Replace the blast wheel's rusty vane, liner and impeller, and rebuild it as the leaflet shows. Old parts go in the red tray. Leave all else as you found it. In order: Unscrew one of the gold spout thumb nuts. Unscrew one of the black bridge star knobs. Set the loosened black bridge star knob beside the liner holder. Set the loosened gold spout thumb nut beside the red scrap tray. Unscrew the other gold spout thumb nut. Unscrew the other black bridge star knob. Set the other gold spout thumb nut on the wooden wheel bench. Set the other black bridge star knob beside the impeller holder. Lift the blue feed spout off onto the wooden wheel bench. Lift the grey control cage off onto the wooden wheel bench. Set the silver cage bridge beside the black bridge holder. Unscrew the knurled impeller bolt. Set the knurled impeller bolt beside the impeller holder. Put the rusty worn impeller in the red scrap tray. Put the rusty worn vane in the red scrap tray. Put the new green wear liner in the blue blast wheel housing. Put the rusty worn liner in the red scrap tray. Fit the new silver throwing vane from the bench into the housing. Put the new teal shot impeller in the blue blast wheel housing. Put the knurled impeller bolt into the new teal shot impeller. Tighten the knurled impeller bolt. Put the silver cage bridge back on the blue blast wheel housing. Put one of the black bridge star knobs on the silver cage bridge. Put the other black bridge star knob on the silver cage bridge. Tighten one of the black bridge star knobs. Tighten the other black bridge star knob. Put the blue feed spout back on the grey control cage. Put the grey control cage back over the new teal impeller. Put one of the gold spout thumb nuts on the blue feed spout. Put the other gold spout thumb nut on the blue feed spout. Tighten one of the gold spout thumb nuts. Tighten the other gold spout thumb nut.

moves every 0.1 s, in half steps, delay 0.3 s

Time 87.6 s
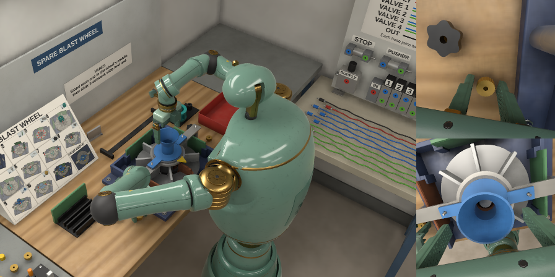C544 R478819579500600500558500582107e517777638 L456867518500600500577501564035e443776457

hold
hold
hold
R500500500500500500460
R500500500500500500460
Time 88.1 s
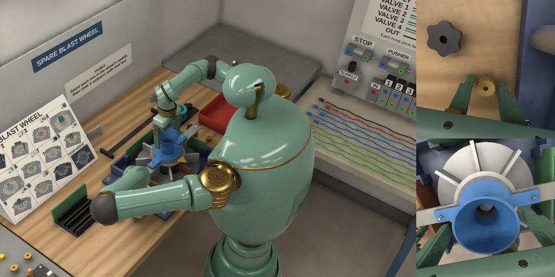C544 R478824579500600500557500582107e517781638 L456867519500600500577501564035e443776457

R500500500500500500460
R501500498500500500490
R501500498500500500490
R502498501500500500490
hold
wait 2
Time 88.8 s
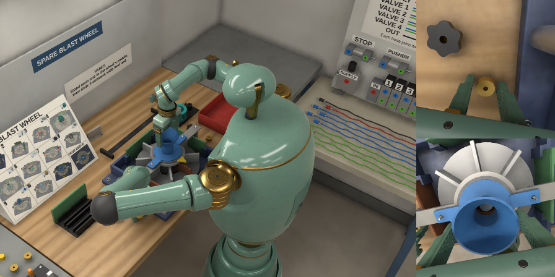C544 R478824579499600500557500582087e517781638 L456867519500600500577501564035e443776457

R501498498
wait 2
R500484500 L500488500
R500468500 L502472501
R502458501 L505440504500498500500
R503456503501502503500 L508414512
R507468522501506503500 L517400541500494500500
R511484549500512500500 L526398572498492499519
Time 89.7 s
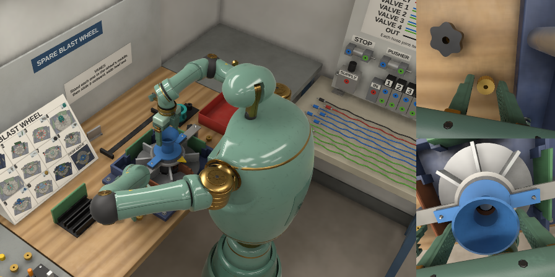C544 R477821579500600500557500582087e517779638 L455865519500600500577501564035e443775456

R518496586498520499500 L538404598498488499500
R523496614500526500500e576510563 L544418613498486499500
R527496626500530500500e587512563 L547448619500486500500
R528496628500532500500 L547476619501486498500
R526496628500532500500 L545494618501486498500
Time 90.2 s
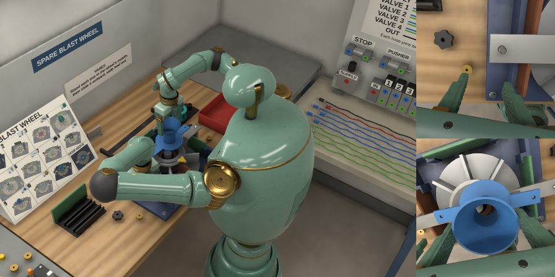C544 R480816589499600500564500577087e524774645 L460841532499600500573501569054e443758467

R525494630502530501500 L543500617503486499500
R525494630502530501500 L543508611502486501500
R527494630500532500500 L539516599502486501500
R526496628500532500500 L527520568
R526494628502532501500 L514520537503496499500
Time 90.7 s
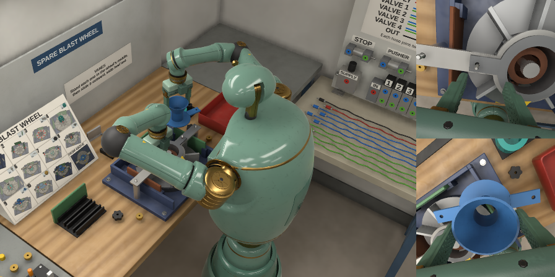C544 R486816623499600500583501556087e547777659 L472834563500600499563501577054e448751501

R525492625502530501500 L503514514
R526496628502530501500
R526510628502530501500
R525530630500532500500
R525560630500532500500
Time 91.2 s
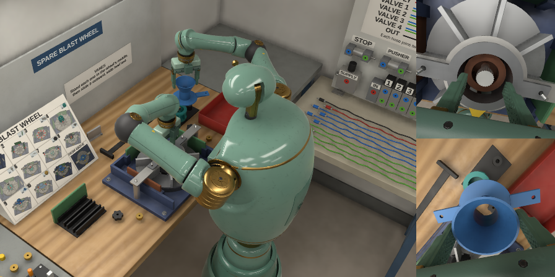C544 R493816657499600500595501531087e564778663 L478838579500600499558501582054e454755517

R524586627502532501500
R523600614503528499500
R521600596503524499500
R512588558503514499500
R506570524503506499500
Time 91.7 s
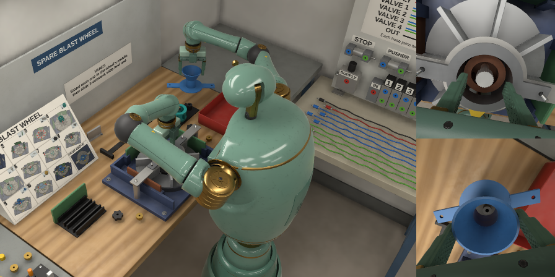C544 R500829691498600499600502503087e566784663 L478838579500600499558500582054e453755517

R500542504
R499518497
R497506497
R500506496
hold
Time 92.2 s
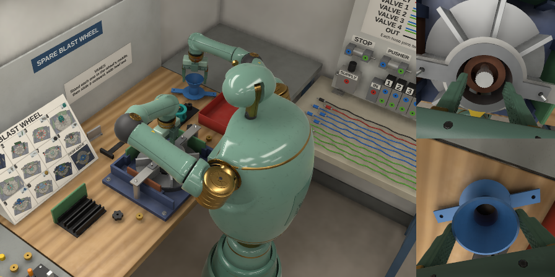C544 R503850706499600500600501491087e561792661 L478838580500600499558500582054e453755517

R499500497
hold
hold
R501494498500500500500
hold
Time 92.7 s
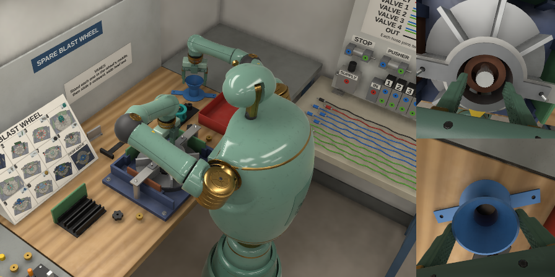C544 R503852705500600500600500492087e560793661 L478838579500600499558500582054e453755517

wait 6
R501498498500500500514 L504508495502500501500
L505520493501500503500
L504526495
L501526498
L500520500
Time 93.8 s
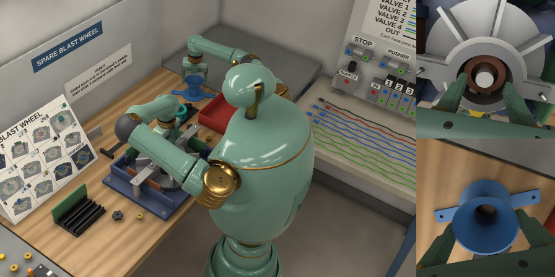C544 R503852705500600500600500492090e560793661 L478839579500600500558500582054e453755517

L500514500500500500515
hold
hold
L501500498
hold
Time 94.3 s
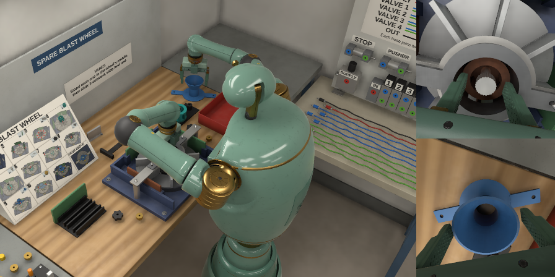C544 R503852705500600500600500492101e560793661 L478845579499600500558501582060e453759518

hold
R500488500501500503500 L501488498500500500511
R498472499 L501470498
R499440497 L500434500502500501500
R502412490 L502404501
R498402467500494500500 L503392499
R491410439500486500468 L501398498
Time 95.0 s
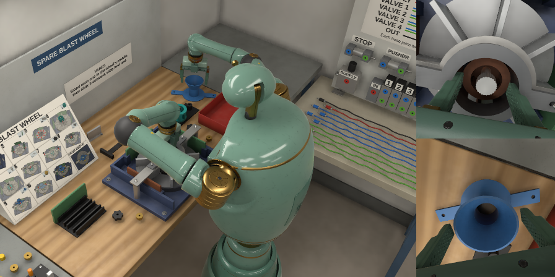C544 R502850705499600501600501492101e561792661 L478843579500600499558501582065e453758517

R484440408498478499500 L494424487500504500500
R478470384498472499500 L484452470502508501500
R476490373499470497500 L465476440502514501500
R476496371499470497500 L450486412500520500500
R475498370498470499500 L441492396500524500500
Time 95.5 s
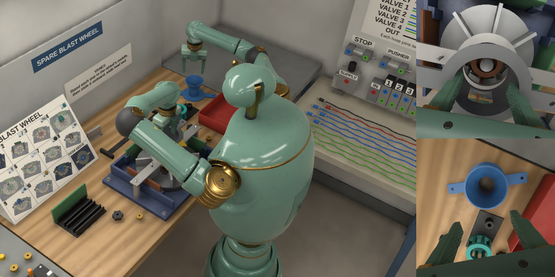C544 R500829694498600501600502500069e566785663 L478821578500600500558501581065e455745512

R475500369498470499500 L439492391500526500500
R477500369498470499500 L437492390500528500500
R476500371498470499500 L439492391500528500500
R476500373498470499500 L439494391500526500500
R476500371498470499500 L438494388500526500500
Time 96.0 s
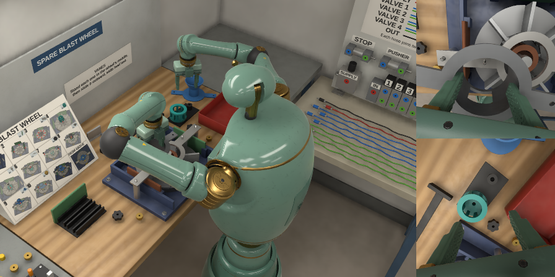C544 R494828661499600502596500527069e566785663 L465819556500600500573500569065e447746487

R476498371498470499500 L438494388499526502500
R478498372498470499500 L439500391499526502500
R478500374498470499500 L438520393497526501500
R478502374498470499500 L439546391498526499500
R475510375498470499500 L437572390500526500500
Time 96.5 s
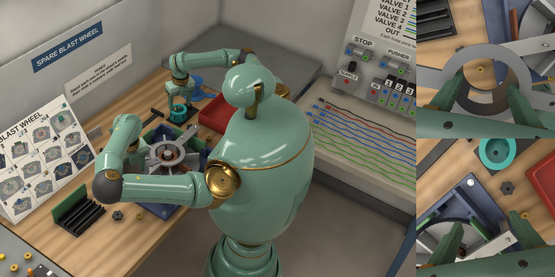C544 R487828628499600501586500552069e551785659 L448819527500600501588500548065e447755454

R477520376500470500500 L436590392499524502500
R479540383500472500500 L447594405499520502500
R482554397497476501500 L458590424497516501500
R489548429497484501500 L475576452497510501500
R495528462499492502500 L491556479
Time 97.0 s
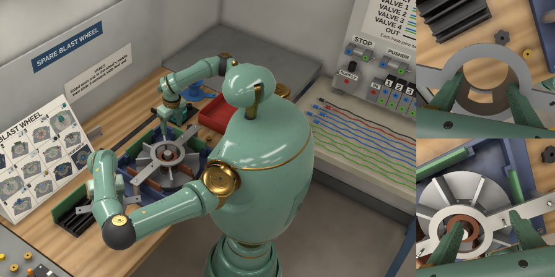C544 R480830595500600501568499573069e529786648 L432835499500600501597500526066e457771431

R501512487499496502500 L500530496500500500500
L502512501500500500500
L499504502
L499502502
L502502501
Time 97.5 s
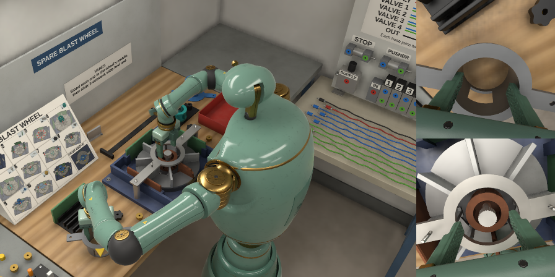C544 R477839579500600501558499581069e519793637 L426855487500600500598500517066e460778427

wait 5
L500502500
hold
hold
hold
R501508498
R503518499
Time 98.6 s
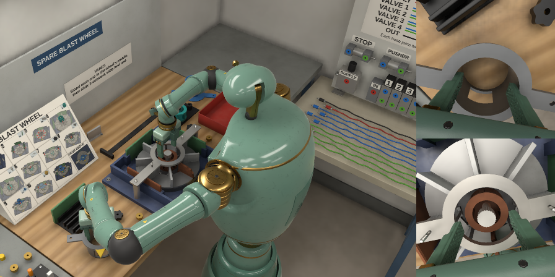C544 R477839579499600501558500581069e519793637 L426856488500600499598501517066e460778427

R503524499
R502524501e506528496
R500520500e506524496
R500514500500500500513
R500506500
hold
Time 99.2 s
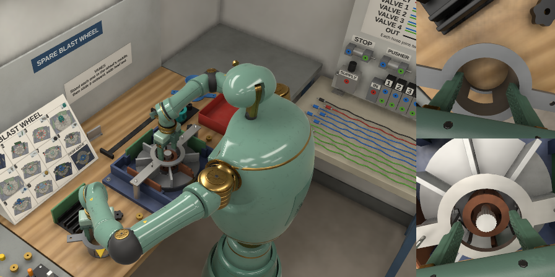C544 R478844579499600501558500581069e520797637 L426856488500600499598501517066e460778427

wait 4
R500490500500500500511 L500500500501500498490
R500474500 L500496500500500500490
R500448500 L500484500
R500434500 L503466499
R493448512 L502444501
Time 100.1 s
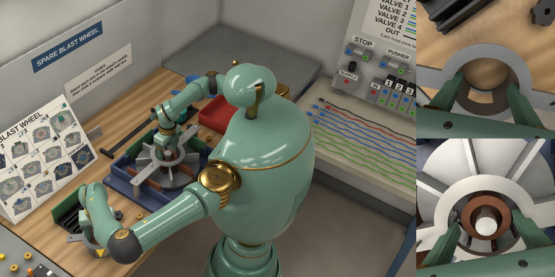C544 R478845579499600501558500581079e520799637 L426856488500600499598500517056e460778427

R480472529 L496434505501504498500
R461488558 L478450524501516498500
R444492584 L456474543500528500466e464482544
R434494599 L433492564500542500500
R431494602e507510505 L415498581500554500500
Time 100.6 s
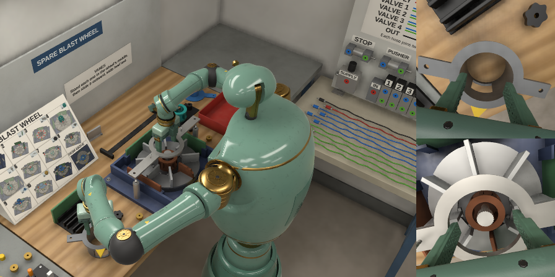C544 R476836582499600501558500582079e519791638 L425845488500600500599500517056e461776426

R430492604e499510497 L409500587500560500500
R432494605 L407500586500558500500
R432498605501502503500 L410502583501556503500
R432510600 L421508577501550503500
R443540587 L445516554501536503500
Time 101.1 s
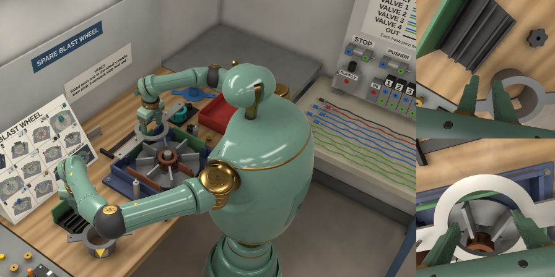C544 R459836606500600500557500582079e522794640 L407842505501600499597499477022e447774446

R457568567 L470520529501520503500
R477584538 L488514508501508503500
R491584514
R499574502
R501556498
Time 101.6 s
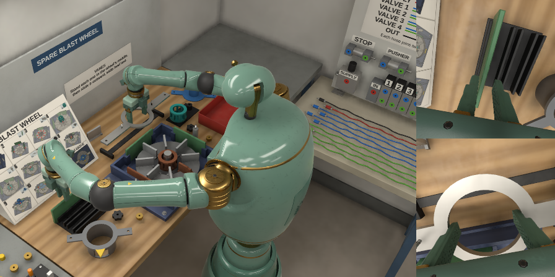C544 R443846630500600499557501582079e516797632 L390845522502600500582498443022e440779471

R499530497
R499512497
R501502498
R501504498
R501504498
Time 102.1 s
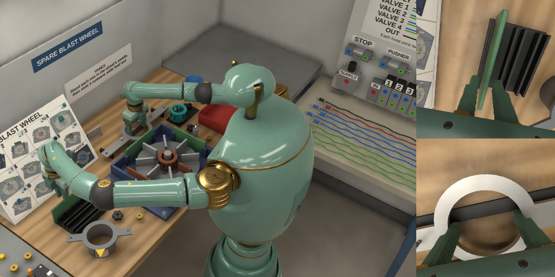C544 R442865633500600500558500582079e514805626 L389846522501600500582499442022e440780472

hold
hold
hold
R501502498499500502490
R501498498
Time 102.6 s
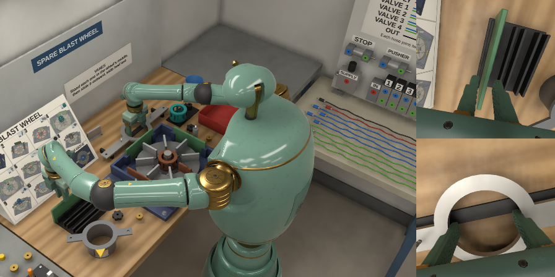C544 R442865633500600501558499582079e514804626 L389846522501600500582499442022e440780472

R501488498
R503472499
R503442499500504500500
R504416495500512500475
R513402482498536499500e509460531
R525406467499562497500
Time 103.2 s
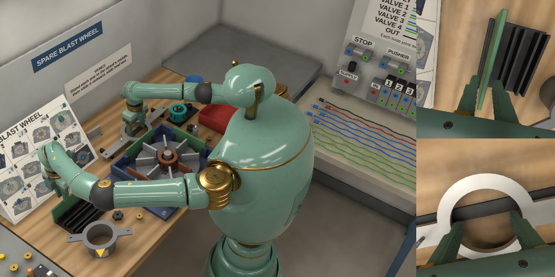C544 R442863632499600501558500582069e514804627 L389846522501600500582499442022e440780472

R535428453499586497500
R539454444500602496500
R542478441498610495500
R542492441497610497500
R543498439499610497500
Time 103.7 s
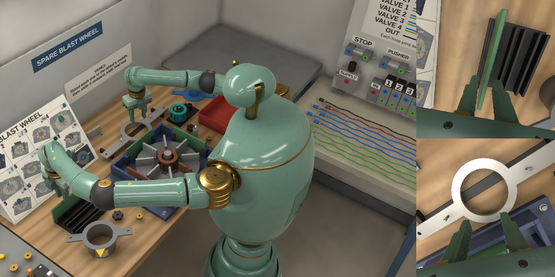C544 R446841626499600501586501551044e518796635 L389846522501600500582499442022e440780472

R543500439499612497500
R541500438497612497500
R542498441497610497500
R542498441499610497500
R542500441499610497500
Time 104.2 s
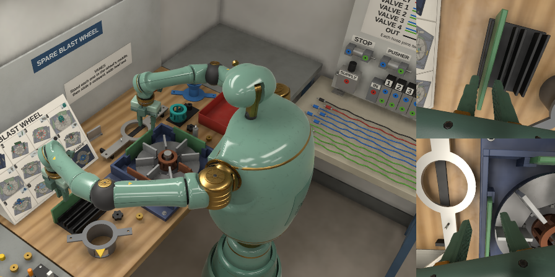C544 R456838611499600501590501456044e522790641 L389846522501600500582499442022e440780472

R540500440499610497500
R540498440499610497500
R540498440499610497500e487464489
R542498441501608498500e486464486
R539500444501602498500
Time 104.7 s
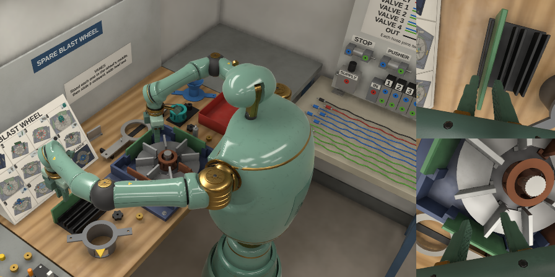C544 R466838596500600500513500401044e522780642 L389846522501600500582499442022e440780472

R534500451500592500500
R523504468500564500500
R515508484500534500500
R507508494498514499500
R501502496498504499500
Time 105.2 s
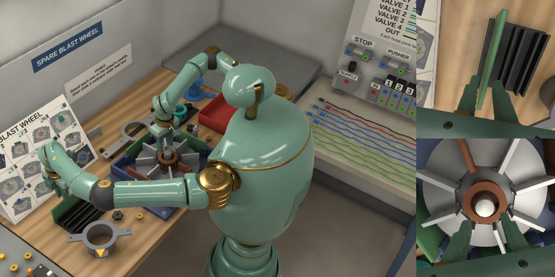C544 R476838581499600500428500431044e518770638 L389846522501600500582499442022e440780472

hold
hold
R501508503502498501500
R502518505
R501524503502498501500
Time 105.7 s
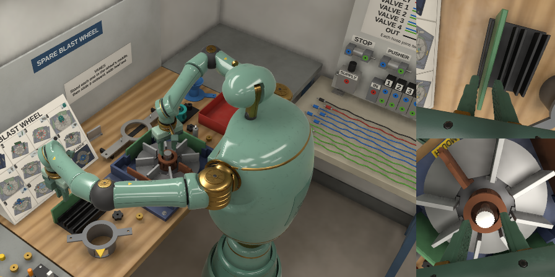C544 R478840579500600500417500444044e517769637 L389846522501600500582499442022e440780472

R502524501
R501518498
R501512498
hold
R502502501
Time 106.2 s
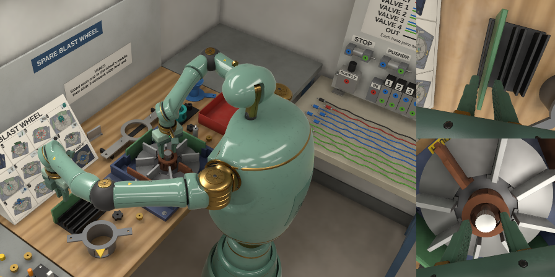C544 R478844579499600501418500443044e517771637 L389846522501600500582499442022e440780472

hold
R500498500500500500460
R500498500500500500460
R501498498500500500460
R503500499500500500490
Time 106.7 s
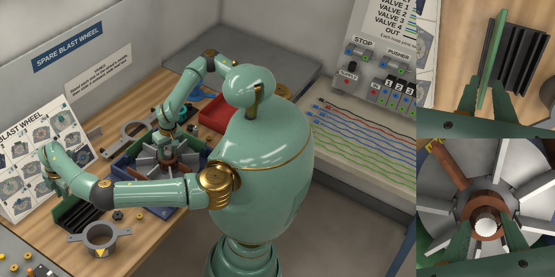C544 R478846579499600501418500443044e517773637 L389846522501600500582499442022e440780472

R503500499500500500490
R503500499500500500490
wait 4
R500500500500452500500
R500498500498402499500e507536509
R500498500498380499500
R500498500497380501500
R500498500497380501500
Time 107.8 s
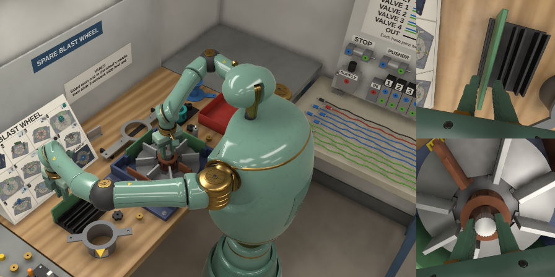C544 R478846579499600501426500433029e517773637 L389846522501600500582499442022e440780472

R500498500497380501500
R502498501497380501500e509540505
R502498501497380501500
R502498501497380501500
R502498501496380500500
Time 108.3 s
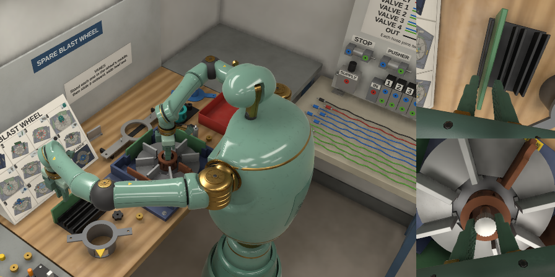C544 R478846579500600501525501403029e518783638 L389846522501600500582499442022e440780472

R502498501496378500500
R502498501498380499500e506538496
R502498501498380499500
R500498500498380499500
R500498500500380500500
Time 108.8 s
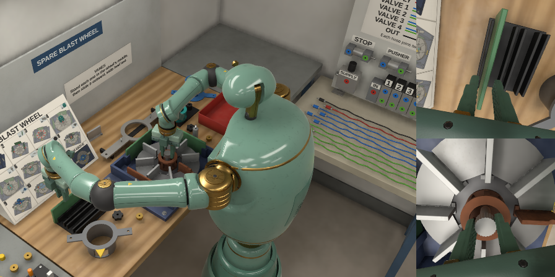C544 R478846579500600499598500478028e520792639 L389846522501600500582499442022e440780472

R500498500499380502500e504534489
R500498500499380502500
R500498500497380501500
R500498500497378501500e508538486
R500498500497380501500
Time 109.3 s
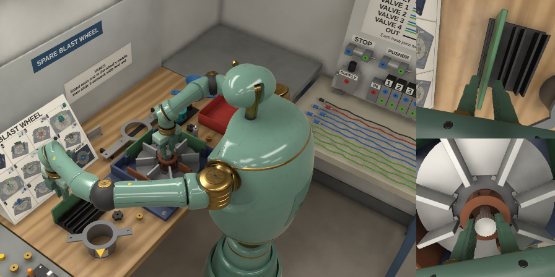C544 R478846579501600500564499577028e520800636 L389846522501600500582499442022e440780472

R500498500497380503500
R500498500497380503500
R500498500497380501500e503514497
R500498500497388501500
R500498500497428501500
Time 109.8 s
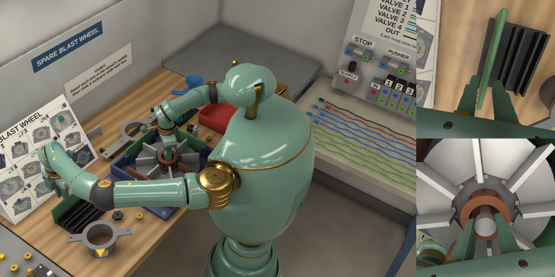C544 R478846579501600501461499592028e522809633 L389846522501600500582499442022e440780472

R500498500498472499500
hold
hold
R500500500498536499510
R500502500497574501500
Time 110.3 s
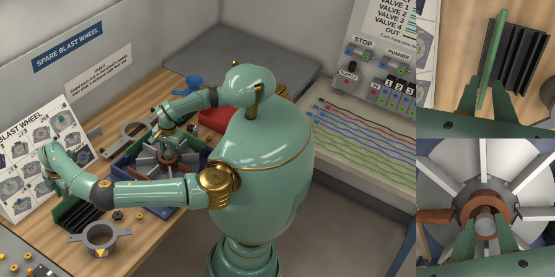C544 R478846579500600502408499540028e522812631 L390846522501600500582499442022e440780472

R501502498498604499500
R503500499498616499500
R503498499498622499500e496466516
R503498499499622497500
R501500498499622497500
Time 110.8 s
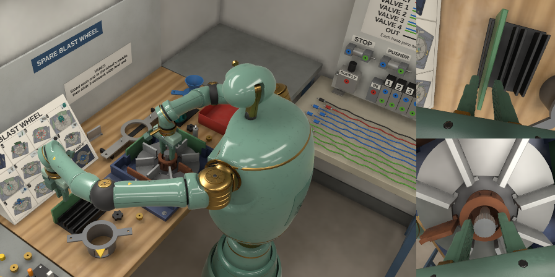C544 R478846579500600501435499576038e522808633 L389846522501600500582499442022e440780472

R500500500501622498500e496468509
R500498500501622498500
R501498498500624500500
R501498498500624500500
R502498501499622497500e497472507
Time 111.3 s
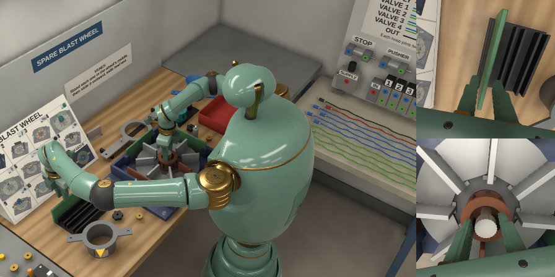C544 R478846579500600499539500592038e521799637 L389846522501600500582499442022e440780472

R502498501499622497500
R500498500501624498500
R500498500501624498500 L500498500
R501498498500622500500e497470501
R501498498500622500500
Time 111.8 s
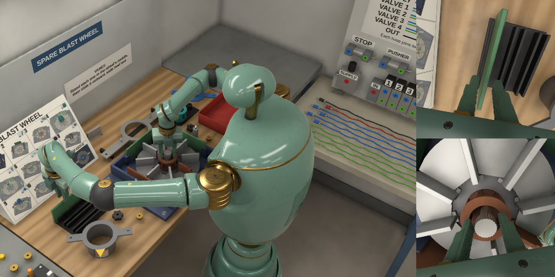C544 R478846579500600498600500505038e520791639 L389846522501600500582499442022e440780472

R503498499499622497500
R502500501499622497500
R500500500501622498500e495470496
R500498500500624500500
R503498499500624500500
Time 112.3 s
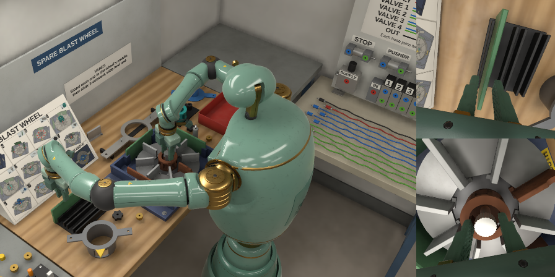C544 R478846579499600499548500412038e518781639 L389846522501600500582499442022e440780472

R502498501498622499500
R500498500499614497500
R500498500500572500500
R501498498500528500500
hold
